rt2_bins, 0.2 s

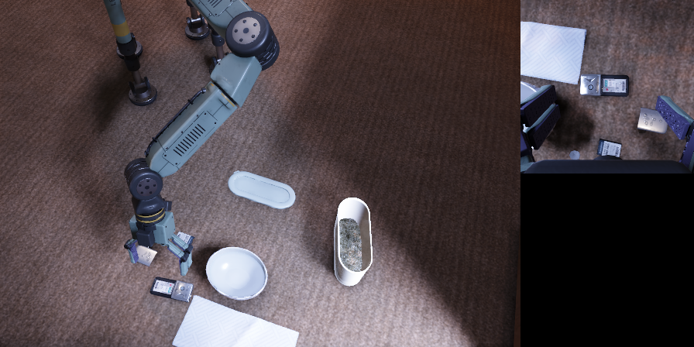R 786 -253 108, 38 -16 -91, -57 -82 -9, 120. Camera 1216 -161 1039, -51 21 -83, 40 92 -2

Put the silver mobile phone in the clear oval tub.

0 137 129 105 137 151 127 0
